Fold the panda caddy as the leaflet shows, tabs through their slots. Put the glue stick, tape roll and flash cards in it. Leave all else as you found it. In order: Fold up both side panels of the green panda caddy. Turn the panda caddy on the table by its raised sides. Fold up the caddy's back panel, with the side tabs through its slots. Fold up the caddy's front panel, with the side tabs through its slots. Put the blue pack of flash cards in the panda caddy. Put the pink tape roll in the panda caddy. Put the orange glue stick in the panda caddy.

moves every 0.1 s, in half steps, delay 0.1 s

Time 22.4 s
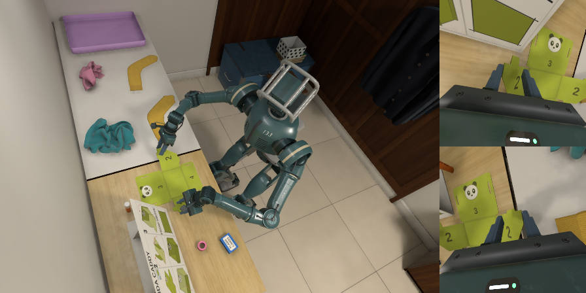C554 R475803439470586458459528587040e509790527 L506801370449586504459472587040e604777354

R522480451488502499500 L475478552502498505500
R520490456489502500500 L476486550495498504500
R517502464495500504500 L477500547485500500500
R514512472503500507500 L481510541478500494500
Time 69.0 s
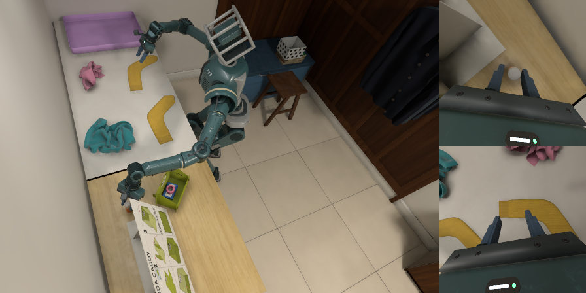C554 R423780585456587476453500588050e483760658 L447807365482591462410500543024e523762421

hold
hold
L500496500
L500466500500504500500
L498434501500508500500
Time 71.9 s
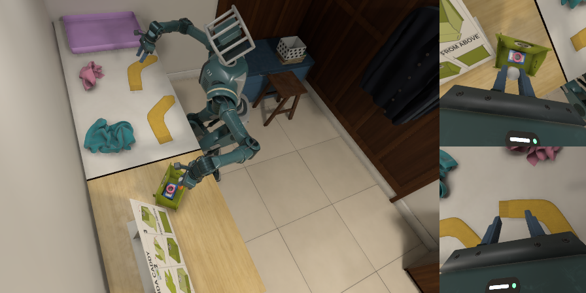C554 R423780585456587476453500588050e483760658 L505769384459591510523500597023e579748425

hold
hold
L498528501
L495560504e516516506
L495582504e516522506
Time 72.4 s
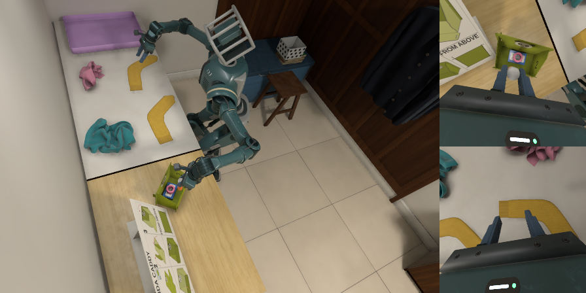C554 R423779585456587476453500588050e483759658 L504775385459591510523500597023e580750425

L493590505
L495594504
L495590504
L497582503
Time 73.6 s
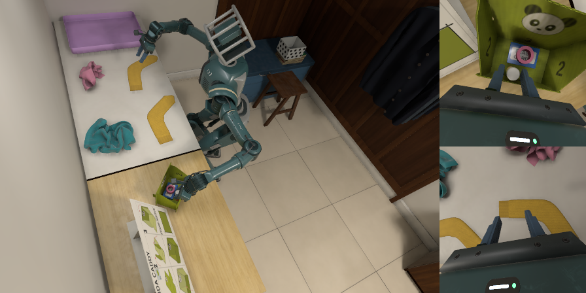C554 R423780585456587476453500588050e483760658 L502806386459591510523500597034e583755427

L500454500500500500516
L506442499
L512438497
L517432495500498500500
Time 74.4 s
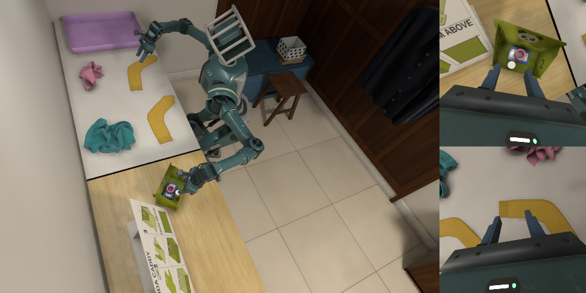C554 R423779585456587476453500588050e483759658 L509778384453588506513500599050e586752429

L515454495501488506500
L509472496500494504500
hold
hold
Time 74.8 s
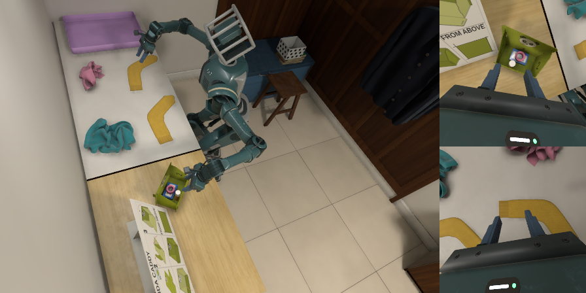C554 R423780585456587476453500588050e483759658 L510773384450587504509500600050e588751430

hold
hold
hold
hold
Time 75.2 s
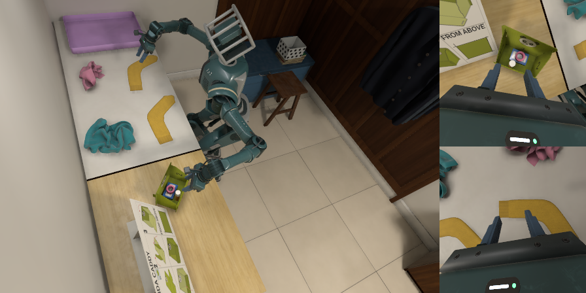C554 R423780585456587476453500588050e483759658 L510773384450587504509500600050e588751430

hold
hold
hold
hold
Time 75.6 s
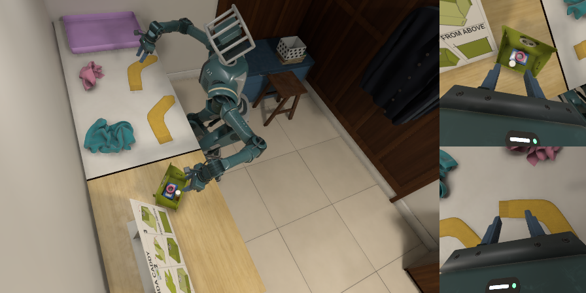C554 R423780585456587476453500588050e483759658 L510773384450587504509500600050e588751430

done
